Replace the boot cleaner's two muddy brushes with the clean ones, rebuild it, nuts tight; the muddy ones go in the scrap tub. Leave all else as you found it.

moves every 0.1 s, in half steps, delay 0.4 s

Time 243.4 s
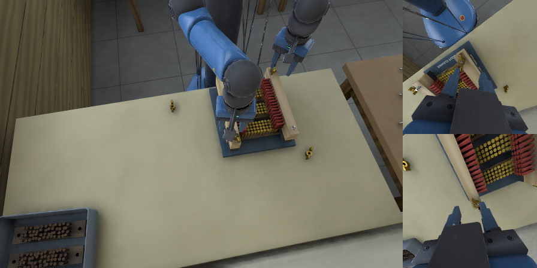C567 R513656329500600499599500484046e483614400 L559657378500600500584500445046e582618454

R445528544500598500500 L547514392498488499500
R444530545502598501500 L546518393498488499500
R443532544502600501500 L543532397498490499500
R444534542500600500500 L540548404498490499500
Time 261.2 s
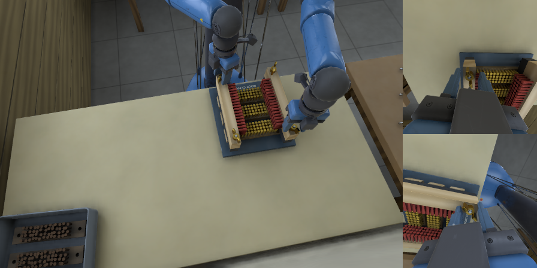C567 R510667379500600500447500585043e460616441 L564667332500600500400500501046e574612411

R503452487500492500500 L498452516
R506448467500482500500 L496450535500502500500
R512466436500464500500 L489468565502504501500
R516490408500448500500 L485490593502504501500
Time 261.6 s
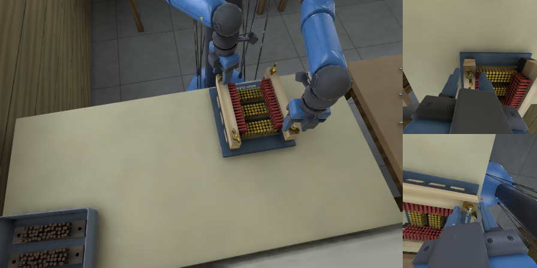C567 R510665379500600500449500586046e460616441 L564665332500600500400500501046e574612411

R518500392500440500500 L483502609500506500500
R519500385499436502500 L483504616500506500500
R519502382499434502500 L480504619503506500500
R520502384498434499500 L480504616503504500500
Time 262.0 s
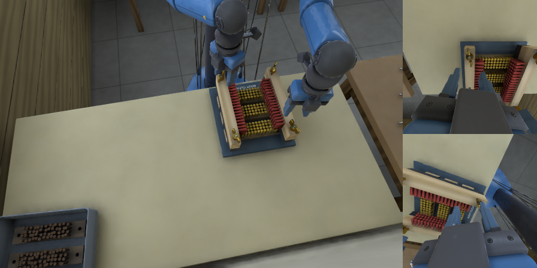C567 R512656369500600500432500574046e466618434 L562656342500600500400500503046e575614417

R518502392498438499500 L482504610500504500500
R516502406497448500500 L485504597500504500500
R511506435499464502500 L488508570502504501500
R507510462500478500500 L493512541
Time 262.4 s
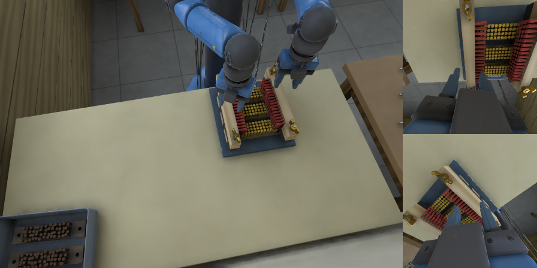C567 R516657343500600501406500533046e479617414 L558657368500600500400500507046e578618440

R502508484498490499500 L496508518
hold
hold
hold
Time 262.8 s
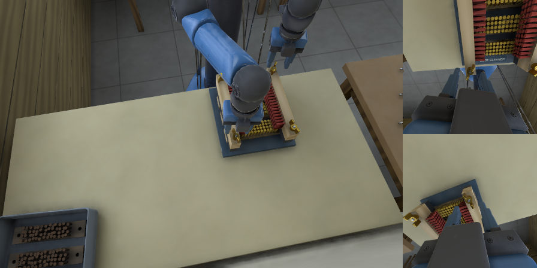C567 R519658325500600501400500499046e486612397 L556658386500600499400500510046e584617458

R502518501 L500518500
R502534501 L500534500
R500538500 L500538500
R500534500 L498534499
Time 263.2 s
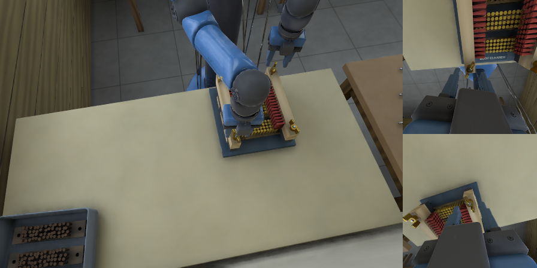C567 R519659324500600500400500496046e486612396 L555659387500600500400500510046e585617460

R500520500 L498520499
R499506502 L500506500
hold
hold
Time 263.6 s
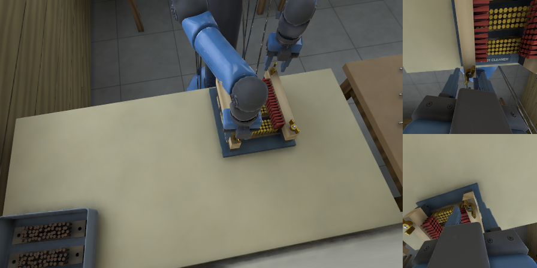C567 R519665324500600500400500496046e486612397 L555666387500600500400500510046e585616460

hold
hold
R500500500500500500460 L500500500500500500460
R500500500500500500460 L500500500500500500460
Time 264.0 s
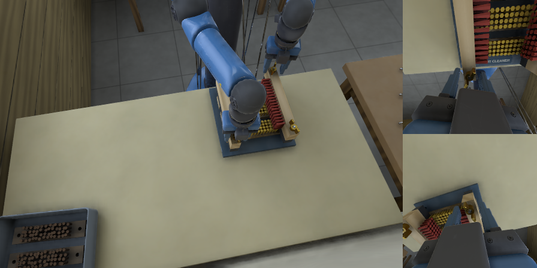C567 R519667324500600500400500496046e486612397 L555667387500600500400500510046e585616461

R500498500500500500460 L500498500500500500460
L500498500500500500460
hold
R500500500500500500469
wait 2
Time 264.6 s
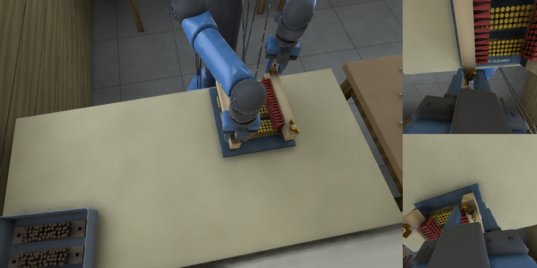C567 R519667324500600500400500496045e486612397 L555667387500600500400500510026e585616461

L500500500500522500500
L500500500500558500500
L500500500500582500500
L500500500500590500500
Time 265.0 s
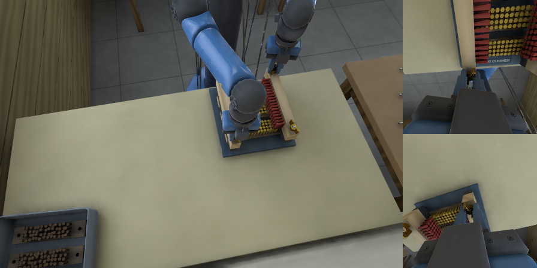C567 R519667324500600500400500496017e486612397 L555667387500600500400500510017e585616460

R500500500500516500500 L500500500500592500500
R500500500500542500500 L500500500500592500500
R500500500500560500500 L500500500498592499500
R500500500500566500500 L500500500498592499500
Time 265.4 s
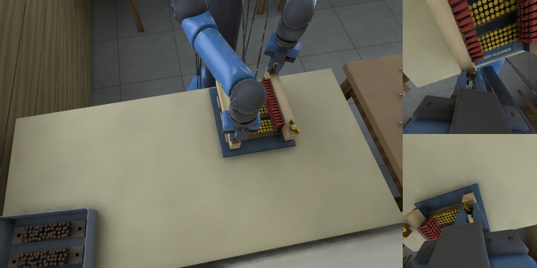C567 R519667324500600500400500496017e486612397 L555667387500600500411500545017e585616460

R500500500500570500500 L500500500500588500500
R500500500500576500500 L500500500500588500500
R500500500500576500500 L500500500500582500500
R500500500500568500500 L500500500500570500500
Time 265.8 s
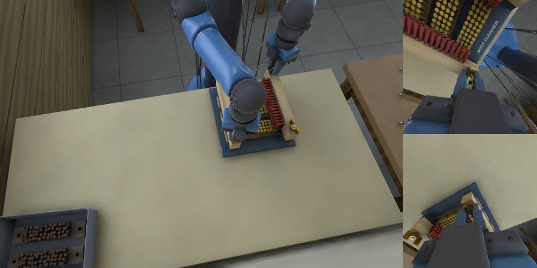C567 R519667324500600500403500523017e486612397 L555667387500600500460500592017e585616460

R500500500500548500500 L500500500498552499500
hold
R500500500500508500500 L500500500500514500500
hold
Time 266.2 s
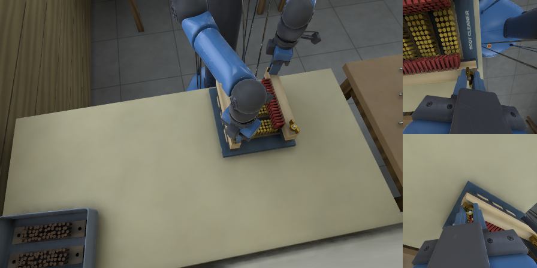C567 R519667324500600500428500570017e486612397 L555667387500600500520500598017e585616460

hold
R500500500500506500529 L500500500500510500528
hold
hold
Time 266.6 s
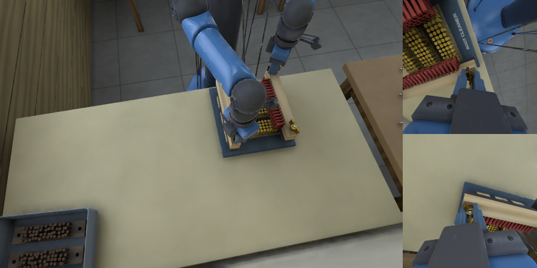C567 R519667324500600500443500582017e486612397 L555667387500600500538500593018e585616460

hold
hold
L500500500500506500500
hold
hold
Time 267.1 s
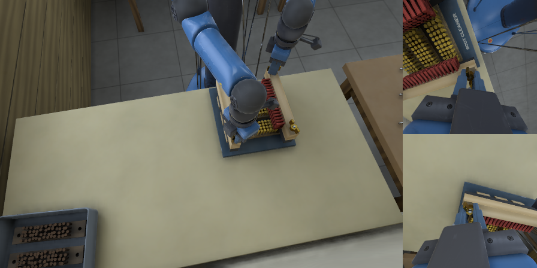C567 R519667324500600500443500582017e486612397 L555667387500600500539500592020e585616460

hold
hold
hold
hold
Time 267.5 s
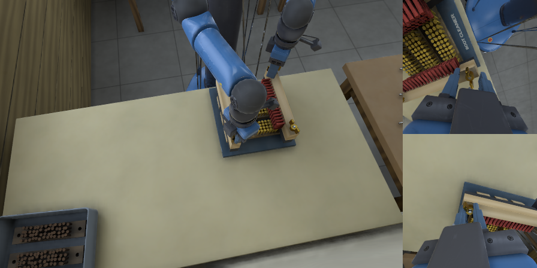C567 R519667324500600500444500583024e486612397 L555667387500600500542500591046e585616460

R500490500 L500490500
R500476500 L500474500
R493460505500496500500 L506458502500494500500
R486446514502488501500 L519442508500484500500
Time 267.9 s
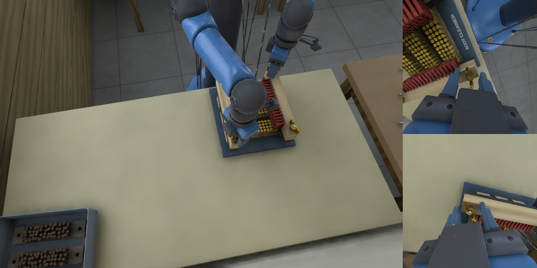C567 R519667324500600500445500584046e486612397 L555667387500600500542500591046e585616460

R467450532502476501500 L545442517500464500500
R443470557500460500500 L575458531500440500500
R425486576500446500500 L592470539501424498500
R418492585500440500500 L592474539501424498500
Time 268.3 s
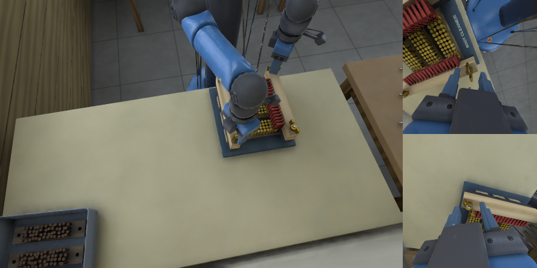C567 R518661325500600500443500582046e485612397 L556660387500600500539500592046e585616460

R417492583502440501500 L574478532501438498500
R423494575502444501500 L550486521500458497500
R439496559502454501500 L528494509500476497500
R459498539502468501500
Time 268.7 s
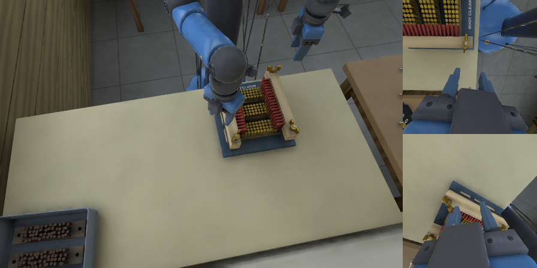C567 R505654338500600500419500559046e479616408 L573651394499600500493500600046e582615469

R478500521502482501500
R491500508 L501500498500500500500
hold
L500500500
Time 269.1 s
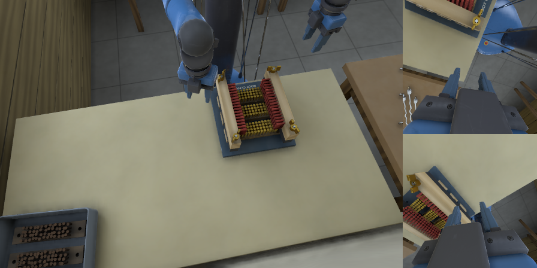C567 R490653353500600500403500525046e472618426 L582648398500600500466500594046e576613474

hold
hold
hold
hold
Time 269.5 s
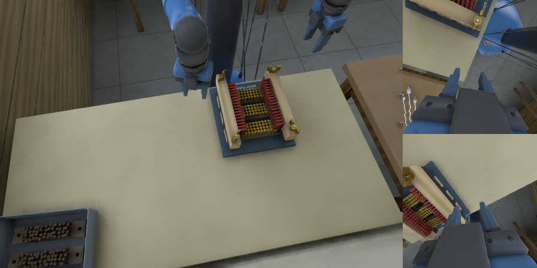C567 R488653354500600500402500520046e472618429 L583648398500600500466500594046e576613474

hold
hold
hold
hold
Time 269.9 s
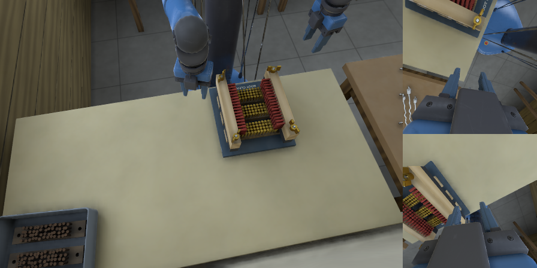C567 R488653355500600501402500520046e472618428 L582648398500600500466500594046e576613474

hold
hold
hold
hold
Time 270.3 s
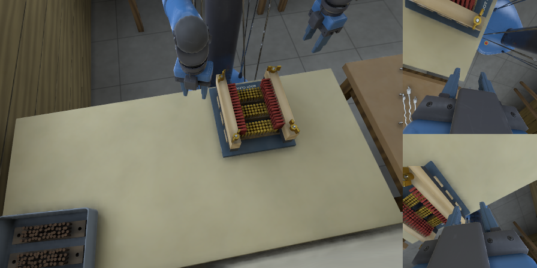C567 R488653354500600501402500520046e472618428 L582648398500600500466500594046e576613474

done
